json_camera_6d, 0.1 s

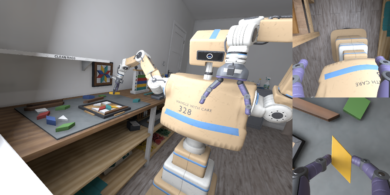R -295 -51 1258, -36 90 25, 9 -24 97, 34, tips 0 -25 146, 0 25 147. L 281 28 487, -11 96 24, -83 -22 51, 126, tips 0 75 146, 0 -74 147. Base. Camera 1145, 11 -96 -24
{"right": {"position": [-0.295, -0.051, 1.258], "rotation": [-0.927, -0.374, -0.009, 0.087, -0.239, 0.967], "gripper": 0.034, "thumb": [0.000, -0.025, 0.146], "index": [0.000, 0.025, 0.147]}, "left": {"position": [0.281, 0.028, 0.487], "rotation": [-0.550, 0.143, -0.823, -0.828, -0.223, 0.515], "gripper": 0.126, "thumb": [0.000, 0.075, 0.146], "index": [0.000, -0.074, 0.147]}, "base": [0.000, 0.000, 0.000]}

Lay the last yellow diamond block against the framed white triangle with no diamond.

{"right": {"position": [-0.305, -0.040, 1.205], "rotation": [-0.914, -0.398, 0.072, 0.172, -0.223, 0.960], "gripper": 0.019, "thumb": [0.000, -0.019, 0.145], "index": [0.000, 0.016, 0.145]}, "left": {"position": [0.281, 0.028, 0.487], "rotation": [-0.550, 0.143, -0.823, -0.828, -0.224, 0.514], "gripper": 0.126, "thumb": [0.000, 0.075, 0.146], "index": [0.000, -0.074, 0.147]}, "base": [0.000, 0.000, 0.000]}
